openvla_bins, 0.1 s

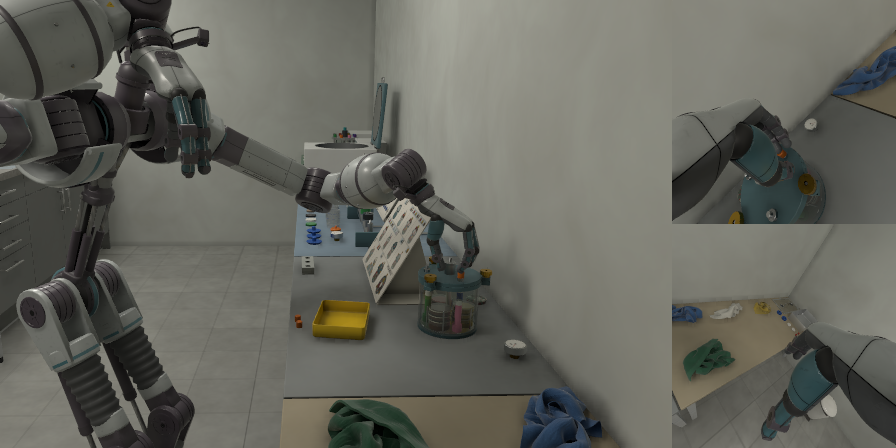R -234 -103 904, -1 97 25, 51 22 -83, 119, tips 21 -14 152, 30 130 154, 6 130 155. L 277 96 1411, 3 97 24, -97 -3 24, 25, tips 21 -36 153, 33 -80 154, 10 -82 157. Base. Camera 1417, 1 -97 -24

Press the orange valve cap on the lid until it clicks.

128 128 128 128 128 128 255 128 128 128 128 128 128 128 128 128 118 120 128 128 122 127 68 128 128 128 128 128 128 128 128 128 128 128 128
